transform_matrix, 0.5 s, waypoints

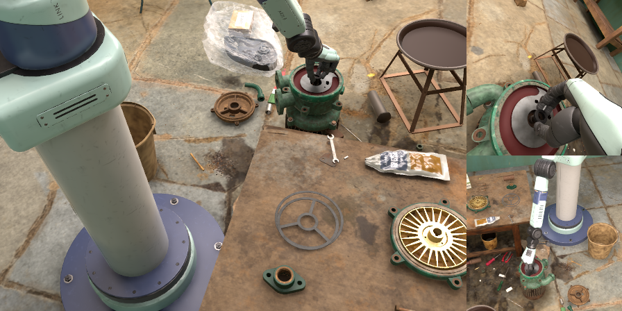R 682 73 318, -4 -1 -100, 99 11 -4, 18, tips 15 32 123, 25 65 125, 7 64 125, -10 43 56, -22 42 51. Camera -54 -648 1187, 32 55 -77, 82 -57 -6
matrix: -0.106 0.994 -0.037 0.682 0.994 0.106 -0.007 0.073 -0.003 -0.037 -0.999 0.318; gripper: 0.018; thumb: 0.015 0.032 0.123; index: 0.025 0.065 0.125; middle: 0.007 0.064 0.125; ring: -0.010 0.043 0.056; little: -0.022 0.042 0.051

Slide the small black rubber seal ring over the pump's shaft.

matrix: -0.107 0.993 -0.058 0.681 0.994 0.106 -0.006 0.074 0.000 -0.058 -0.998 0.317; gripper: 0.027; thumb: 0.015 0.027 0.124; index: 0.024 0.069 0.126; middle: 0.006 0.068 0.125; little: -0.021 0.042 0.051
